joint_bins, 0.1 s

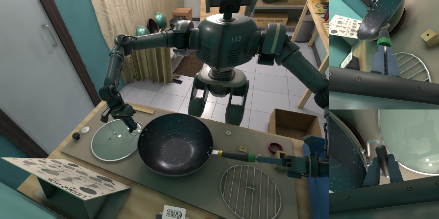R joints 102 52 -117 76 -59 68 -166, 530 -313 107, 1 33 -94, 0 -94 -33, 17. L joints 58 50 -62 59 -34 83 -152, 532 248 139, -1 -96 -28, -56 24 -80, 4. Torso joints 352. Base. Camera 954 110 748, -63 -35 -69, -39 91 -10

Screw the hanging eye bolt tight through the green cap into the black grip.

128 128 128 128 128 128 128 29 128 128 128 128 128 128 128 78 128 128 128 128
